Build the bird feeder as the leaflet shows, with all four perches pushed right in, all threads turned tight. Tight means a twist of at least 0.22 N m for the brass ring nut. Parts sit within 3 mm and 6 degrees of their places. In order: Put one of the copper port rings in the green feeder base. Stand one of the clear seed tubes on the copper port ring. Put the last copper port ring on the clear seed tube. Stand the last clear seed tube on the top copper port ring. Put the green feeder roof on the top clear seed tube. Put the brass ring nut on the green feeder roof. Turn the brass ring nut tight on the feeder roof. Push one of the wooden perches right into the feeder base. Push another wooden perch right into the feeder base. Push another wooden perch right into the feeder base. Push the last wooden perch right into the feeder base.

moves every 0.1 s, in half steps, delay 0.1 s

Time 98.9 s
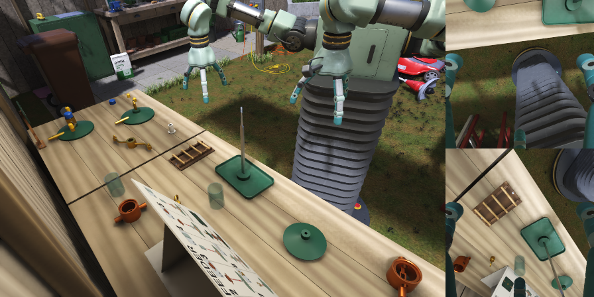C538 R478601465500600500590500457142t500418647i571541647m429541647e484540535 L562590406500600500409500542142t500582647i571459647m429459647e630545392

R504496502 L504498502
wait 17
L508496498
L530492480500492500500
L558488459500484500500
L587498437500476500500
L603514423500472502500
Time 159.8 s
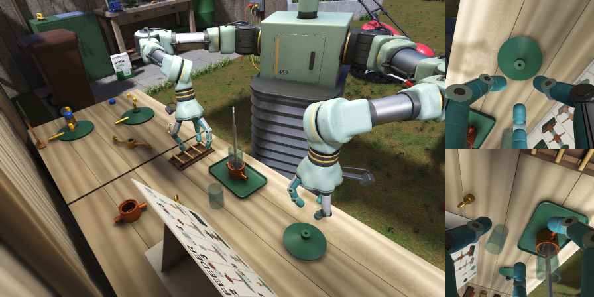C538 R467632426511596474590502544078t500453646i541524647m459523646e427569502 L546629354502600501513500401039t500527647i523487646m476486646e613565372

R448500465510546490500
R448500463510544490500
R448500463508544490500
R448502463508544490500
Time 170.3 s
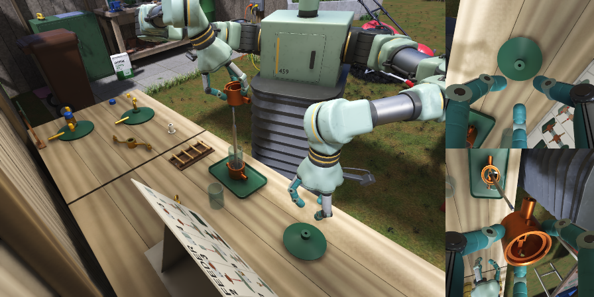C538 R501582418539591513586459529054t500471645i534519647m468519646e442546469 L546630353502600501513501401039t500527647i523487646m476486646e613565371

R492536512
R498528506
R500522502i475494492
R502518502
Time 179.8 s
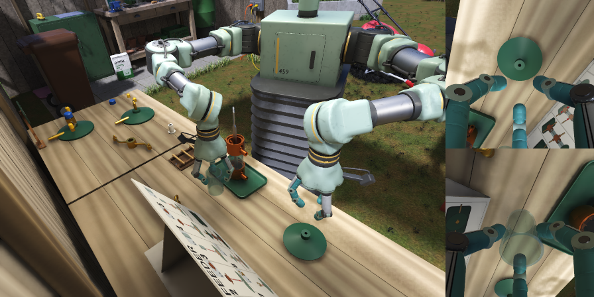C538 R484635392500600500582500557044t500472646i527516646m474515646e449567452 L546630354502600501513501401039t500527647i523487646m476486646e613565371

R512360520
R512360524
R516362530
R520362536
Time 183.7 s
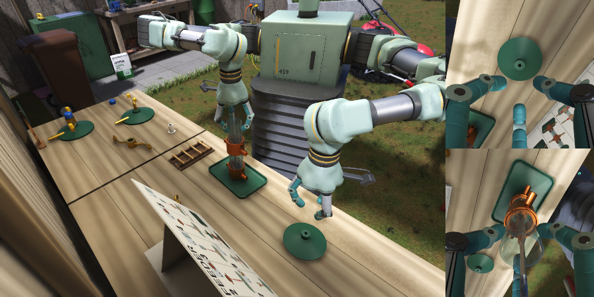C538 R501613421501600500582499557044t500472646i527516646m474515646e445551463 L546630354502600501513501401039t500527647i523487646m476486646e613565372

R502498504
hold
Rt500507498i491495497m509494497
Rt500501500i499499500m501499500
Rt500499500i501501500m499501500
Rt500498500i502501500m498501500
Rt500497500i503502500m497502500
Rt500491500i506503500m494503500
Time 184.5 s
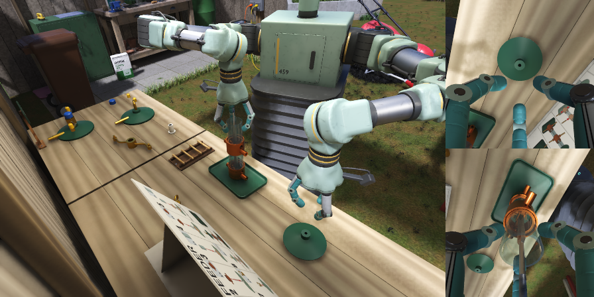C538 R501613421501600500582499557049t500470647i529517646m471517647e445550463 L546630354502600501513501401039t500527647i523487646m476486646e613565372

Rt500488500i508504500m492504500
Ri506503500
hold
hold
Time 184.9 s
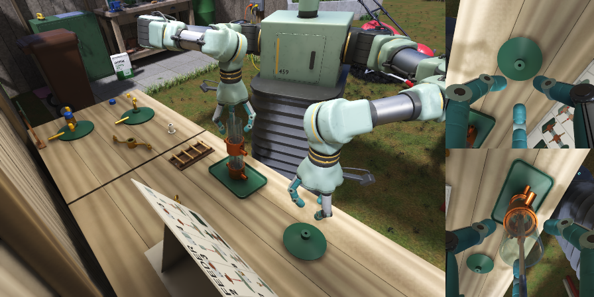C538 R501613421501600500582499557068t500458647i536521646m464521647e445551463 L546630354502600501513501401039t500527647i523487646m476486646e613565372

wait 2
R500462502t500508500i494496500m507496500 L500516504500502500500
R496430500500502500500t500512500i490494500m511494500 L498538506500504502500
R472412484498506500500t500512500i490494500m511494500 L498568506
R446424467500510500500t500502499i498499499m503499499 L498584506498506504500
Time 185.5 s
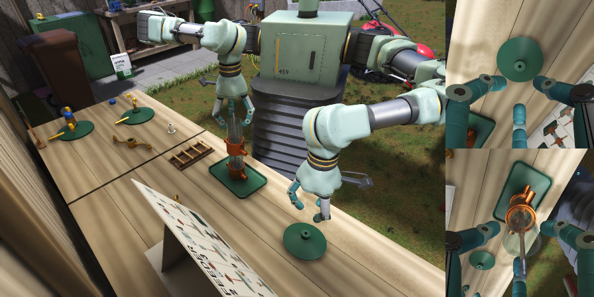C538 R500606421501600500582499557052t500466647i530517646m470517647e445548464 L546633354502600501512501401039t500527647i523487646m476486646e613566371

R418452451500514500500t500506498i492496498m508496497 L500584504
R401482443500516500500t500501500i499500500m502499500 L500570504498504502500
R393508437500516502500t500506499i494496499m507496498 L500544502
R393526437500516502500t500509497i490494496m511494496
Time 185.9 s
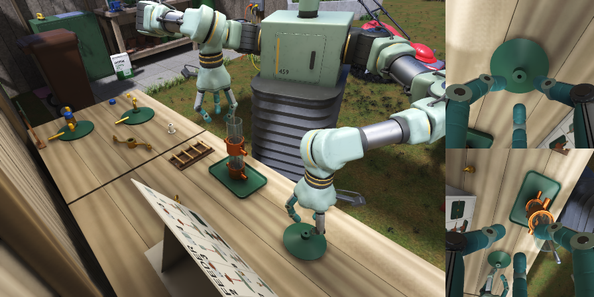C538 R487599412501600500587499550041t500471646i525515645m476514646e444543469 L546647354500600500509500400039t500527647i524487646m476486646e613575371

R397540439500516502500t500500501i500500501m500500501
R401552443498516502500t500502500i497498500m503498500
R407562445498516502500t500495502i505503503m493504503
R411574447498516502500t500497501
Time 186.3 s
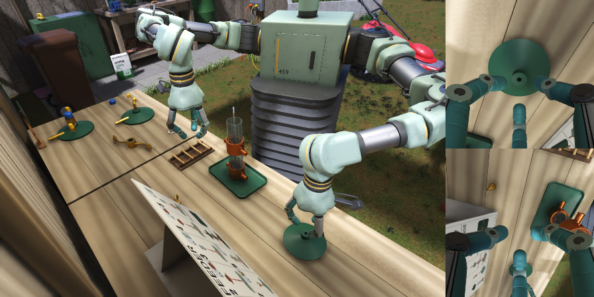C538 R469606402501600500591499542031t500475645i520512645m481511645e443547468 L545649354500600500509500400039t500527647i524487646m476486646e613577371

R420584451500516502500
R428590457500516502500
R444586467498514502500
R460574478498512502500
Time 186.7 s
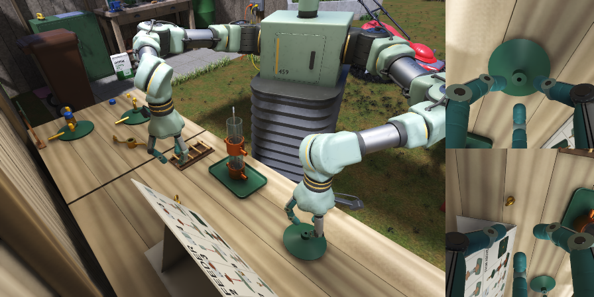C538 R456621393500600501594499533039t500472646i524514647m476514647e443556463 L545649354500600500509500400039t500527647i524487646m476486646e613577371

R478548490
hold
hold
hold
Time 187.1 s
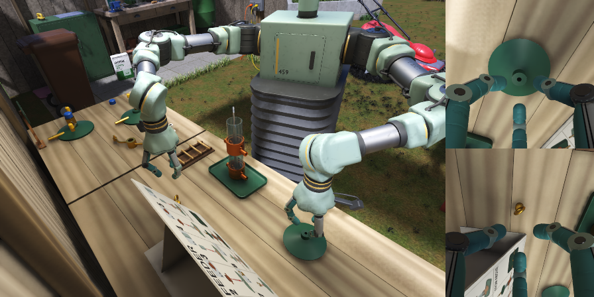C538 R451629391500600500596500529040t500472646i524514647m476514647e443562461 L545649354500600500509500400039t500527647i524487646m476486646e613577371

hold
hold
L500498502
hold
R504496502 L500498504
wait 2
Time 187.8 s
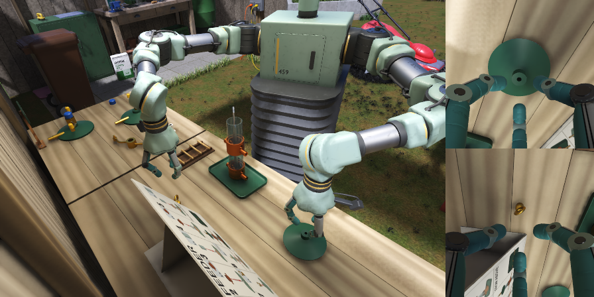C538 R452629391500600500596500529040t500472646i524514647m476514647e443562461 L545649354500600500509500400039t500527647i524487646m476486646e613577371

L500522504
L500546504500502500500
R500498502 L502558504
L502550502
